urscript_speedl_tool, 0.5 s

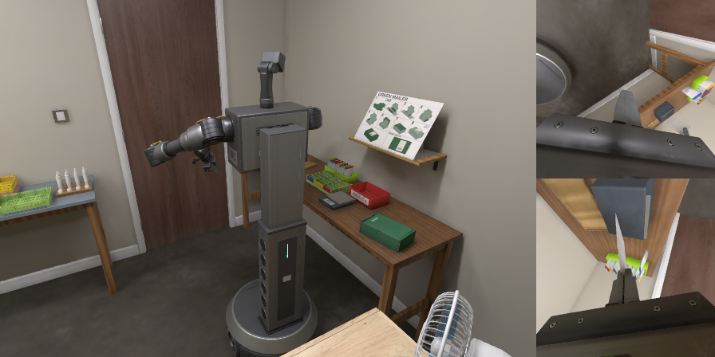R 12 722 2228, 2 68 74, -74 50 -44, 0. L -334 768 1813, 21 85 48, 9 -51 85, 0. Base. Camera 928, 0 41 91, 100 1 0

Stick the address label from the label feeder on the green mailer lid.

speedl(in_tool([0.031, 0.161, -0.163, -0.22, -0.68, -0.70]), a=5) # right
rq_move(255) # right
speedl(in_tool([0.000, 0.000, 0.000, 0.00, 0.00, 0.00]), a=5) # left
rq_move(255) # left
set_base([0.000, 0.000, 0.000])
